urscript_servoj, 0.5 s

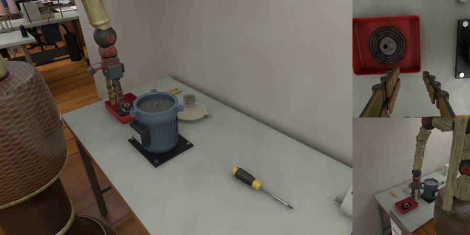R joints -20 21 52 98 2 9 6, 424 144 105, 0 0 -100, 22 -98 0, 50. Torso joints 377. Base. Camera 278 -806 623, 33 76 -55, 90 -43 -5
servoj([-0.3467, 0.3612, 0.9043, 1.7089, 0.0280, 0.1630, 0.1005])
rq_move(158)
set_torso([0.377])
set_base([0.000, 0.000, 0.0000])

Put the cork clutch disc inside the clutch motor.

servoj([-0.0899, 0.2600, 0.9484, 1.9145, 0.0054, 0.0211, -0.1331])
set_base([0.000, 0.000, 0.0001])
